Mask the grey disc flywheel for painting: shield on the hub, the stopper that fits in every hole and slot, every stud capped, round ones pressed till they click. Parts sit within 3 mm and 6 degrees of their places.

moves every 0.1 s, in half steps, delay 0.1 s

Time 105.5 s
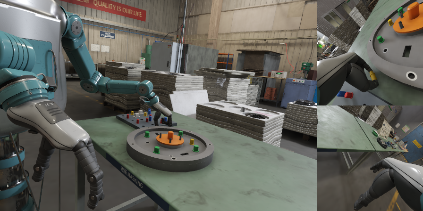C512 R468551321500600500594500467096t515488623i521606624m504606625e385543328 L513582489500600500400500503015t515474624i515431625m506456568e418532507

L500478500m500500497
L504466501500502500500
L520464509500512500500m500499498
L539472516500524500500
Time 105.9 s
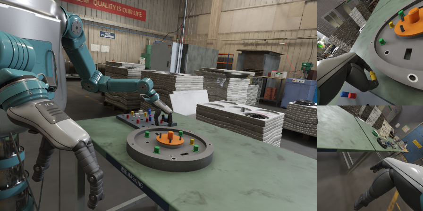C512 R468551321500600500594500467096t515488623i521606624m504606625e385543328 L513578489500600500400500504015t515474624i515431625m506456565e419531508

L556486526500532500500
L565496531500538500500
L565506531500540500500
L561514529500538500500
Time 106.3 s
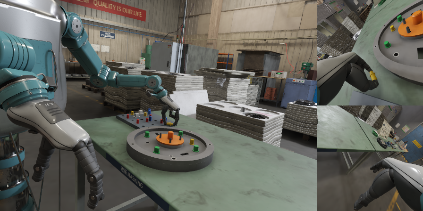C512 R468551321500600500594500467096t515488623i521606624m504606625e385543328 L523574493500600500403500525016t515474624i515431625m506455564e430524513

L541526520500528498500
L520536509500518498500
L504532501
L500518500
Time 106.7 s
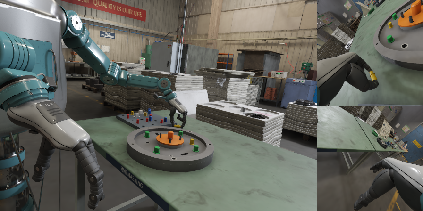C512 R468551321500600500594500467096t515488623i521606624m504606625e385543328 L532579498500600500410500544016t515474624i515431625m506455564e441521509

L498508498500500500500
L498504500
hold
hold
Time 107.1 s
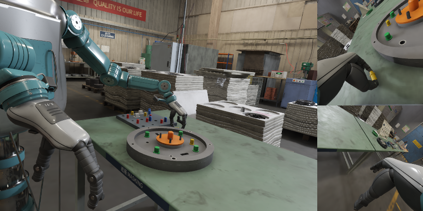C512 R468551321500600500594500467096t515488623i521606624m504606625e385543328 L532582498500600500411500545016t515474624i515431625m506455564e441522508

hold
Lt500496499i500505499
Lt499500500i500501500
Lt500501500i500499500
Lt500501500i500498500
Lt500502500i500498500
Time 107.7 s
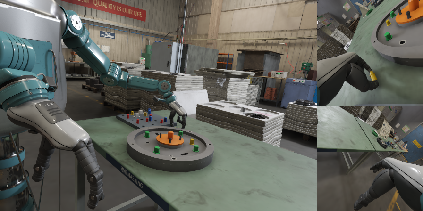C512 R468551321500600500594500467096t515488623i521606624m504606625e385543328 L532582498500600500411500545018t515475624i515430625m506455564e441522508

Lt500503500i500497500
hold
Lt500503500i500498500m500501505
Lt500503500i500498500m500500506
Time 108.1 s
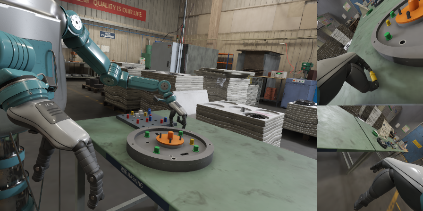C512 R468551321500600500594500467096t515488623i521606624m504606625e385543328 L532582498500600500411500545022t515478624i515427625m506455564e441522508

Lm500500506
L500498500m500500506
L500496500
L500490500m500501503
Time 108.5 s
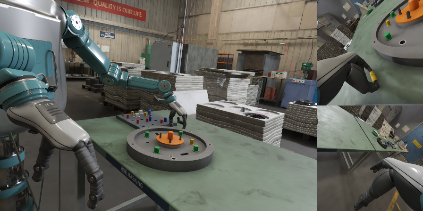C512 R468551321500600500594500467096t515488623i521606624m504606625e385543328 L532581498500600500411500545025t515480624i515425625m506456571e441522508

L500482500
L500474500m500500501
L500468500
L500472500
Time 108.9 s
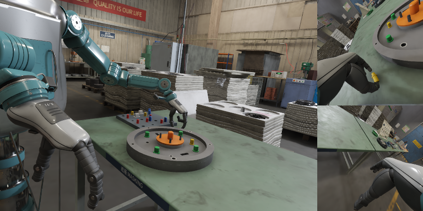C512 R468551321500600500594500467096t515488623i521606624m504606625e385543328 L532578498500600500411500545025t515481624i515425625m506457574e441521509

hold
hold
hold
L502488500t500496500i500504500
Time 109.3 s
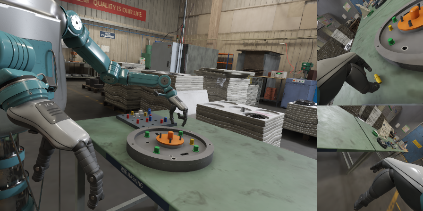C512 R468551321500600500594500467096t515488623i521606624m504606625e385543328 L532575498500600500411500545025t515481624i515425625m506456574e441520511

L500478500
L500476502494490503500i500504500
L499484504489478506500t500497500i500504500
L497490505487470506500i500504500
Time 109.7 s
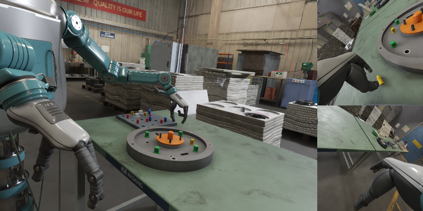C512 R468551321500600500594500467096t515488623i521606624m504606625e385543328 L532571498499600498409500541019t515477624i515429625m506456574e440519512

L495494505486468504500t500497500i500504500
L493496505484468504500
L491498507484468504500t500501500i500501500
L491498507484466502500t500496499i500504499m500500499
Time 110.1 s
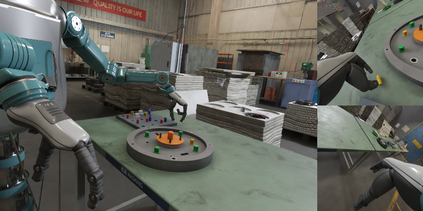C512 R468551321500600500594500467096t515488623i521606624m504606625e385543328 L531569499498599487402500519015t515474624i515433625m506456574e438520513

L491498507484466500500t500501500i500499500m500500501
L491500507484468500500t500498500i500503500m500500499
L491502507484468500500t501495499i501506499m500500497
L491502507484468498500t501491499i501509498
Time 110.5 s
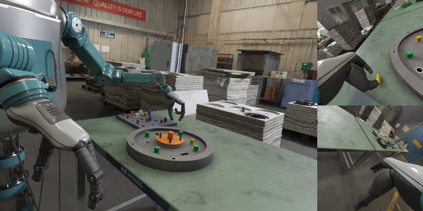C512 R468551321500600500594500467096t515488623i521606624m504606625e385543328 L529569500501597475400500496013t515473624i516434625m506456574e433522513

L489504506484468498500t500502501i499499501m500500501
L489504506485468496500t500503501i499494501
L491506505485468496500
L493508505485468494500
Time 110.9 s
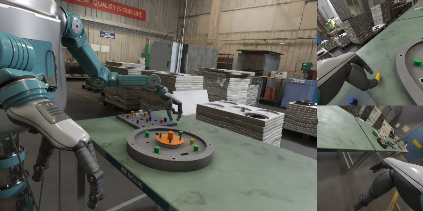C512 R468551321500600500594500467096t515488623i521606624m504606625e385543328 L527570501510593465404501473011t515472624i515435625m506457573e427526511

L492510503485468494500m500500501
L492510503485468494500
L492510503487466494500
L494510501487466492500
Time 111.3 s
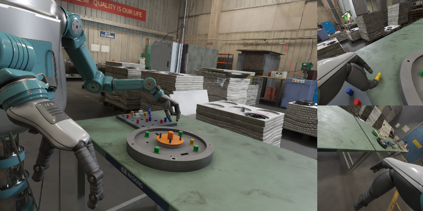C512 R468551321500600500594500467096t515488623i521606624m504606625e385543328 L526571501523588459413500451012t515472624i515434625m507456574e421532507

L494512499486468490500
L496512501488468490500
L496512501488468490500
L496510499488468488500
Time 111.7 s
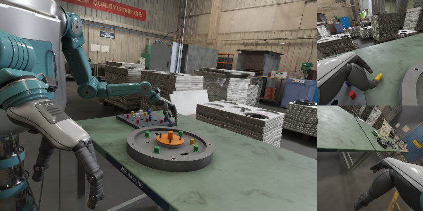C512 R468551322500600500594500467096t515488623i521606624m504606625e385543328 L526573501539582458427500432013t516472624i515433625m507456574e417539498

L496512499490468487500
L496512499492466487500
L495514497492468487500e492522432
L498516498492474489500e493514451
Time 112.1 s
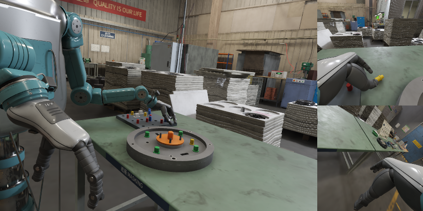C512 R468551321500600500594500467096t515488623i521606624m504606625e385543328 L525575501556575463445500417013t516472624i515433625m507456574e414545484

L498516498495480493500e495508468
L500512500
L500506500500496498500
hold
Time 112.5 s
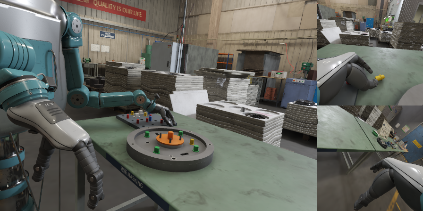C512 R468551321500600500594500467096t515488623i521606624m504606625e385543328 L525578501563571468455500411013t516472624i515433625m507456574e413547477

hold
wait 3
L505504495
L511510492500502500500e507498509
L515514492e508496515
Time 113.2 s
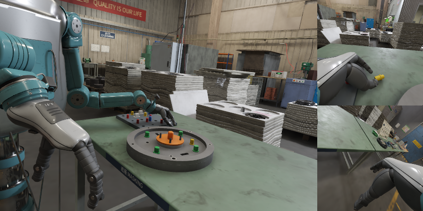C512 R468551321500600500594500467096t515488623i521606624m504606625e385543328 L526578501563570468455500411013t516472624i515433625m507456574e413547476

L513516494e508496515
L513512494500502500500e510496511
L511512492e509496509
L508508497
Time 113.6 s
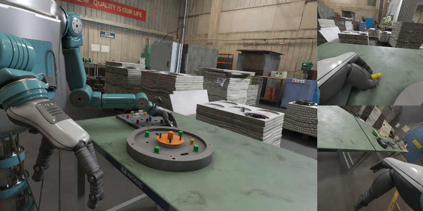C512 R468551321500600500594500467096t515488623i521606624m504606625e385543328 L529581499563571467454500411013t516472624i515433625m507456574e415546479

hold
L500502500
Lt500496499i501504499m500500499
Li500503499m500500497
hold
Lt499497500i500502500m500500497
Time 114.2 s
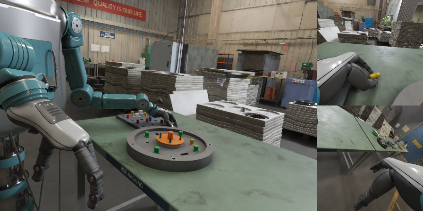C512 R468551321500600500594500467096t515488623i521606624m504606625e385543328 L530582499563571467453500412009t516470623i516436624m507456573e416546480

Lt499499500i500500501m500500497
Lm500500497
Lt499498500i500502500m500500497
Lm500500497
hold
Lt500498500i500502500
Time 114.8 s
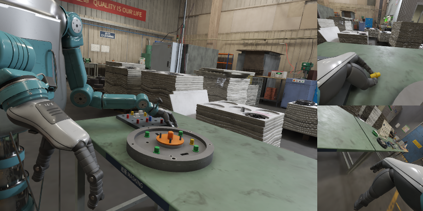C512 R468551321500600500594500467096t515488623i521606624m504606625e385543328 L530582499563571467453500412005t516467623i516439625m507456567e416546480

L500500500
L500496500
L500486500t499497499i500502499
L500470500i500503499
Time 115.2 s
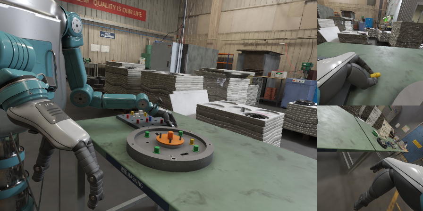C512 R468551321500600500594500467096t515488623i521606624m504606625e385543328 L529581499563571467453500412004t516467624i516439625m507456567e416546480

L500462500503502504500
L500462502506502511500t500498500
L502466502511504519500
L503468504514504524500t501498500
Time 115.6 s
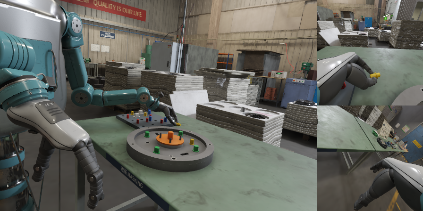C512 R468551321500600500594500467096t515488623i521606624m504606625e385543328 L529574499559575468453500412004t515466624i516440625m507456567e416545481

L499472506514506528500
L495474509516506528500
L494476511516504528500t500497499
L494478511516504528500
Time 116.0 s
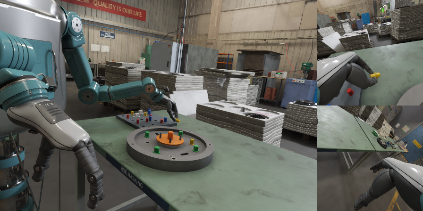C512 R468551322500600500594500467096t515488623i521606624m504606625e385543328 L528569501542587476449500414004t516466624i516440625m507456567e422543486

L492480513516506528500
L490484516516506528500
L491486518516504528500
L491488518518504528500e530478524
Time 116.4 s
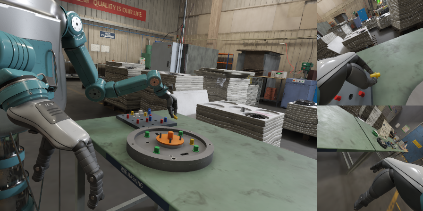C512 R468551321500600500594500467096t515488623i521606624m504606625e385543328 L525566504523596485447500416003t515466624i516439625m507456567e429539490

L491490518518506526500
L489494518518506526500
L489496518516506526500
L489496518518504528500
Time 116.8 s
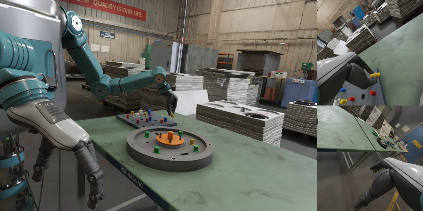C512 R468551322500600500594500467096t515488623i521606624m504606625e385543328 L523564508504600498443500418003t515466624i516439625m507456567e435535494

L489498518518504528500
L489500518518504526500
L489500518518506526500
L489500518518506526500
